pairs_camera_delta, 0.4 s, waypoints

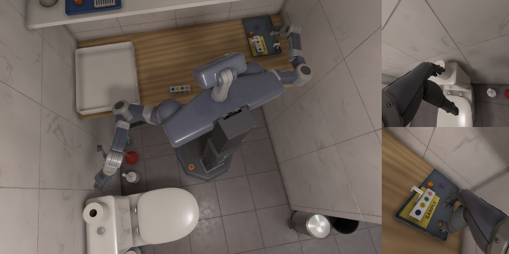R 549 -598 1491, -1 29 96, -16 -95 28, 37, tips 15 21 124, 24 73 126, 6 73 125, -10 40 66, -22 39 60. L -439 264 1162, 0 29 96, 76 -62 19, 96, tips 15 12 123, 21 -106 124, 4 -106 125, -13 -107 122, -28 -104 102. Base. Camera 2205, 0 -29 -96

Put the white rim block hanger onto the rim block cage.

R: position x=+63 y=+4 z=+17 rotation rx=+0.0 ry=+0.3 rz=-0.3 grip=-1 thumb thumb_x=+0 thumb_y=+0 thumb_z=+0 index index_x=+0 index_y=+0 index_z=+0 middle middle_x=+0 middle_y=+0 middle_z=+1 ring ring_x=+0 ring_y=+0 ring_z=+0 little little_x=+0 little_y=+0 little_z=+0 | L: position x=+0 y=+0 z=+0 | base forward=+0 left=+0 turn_left=+0.0
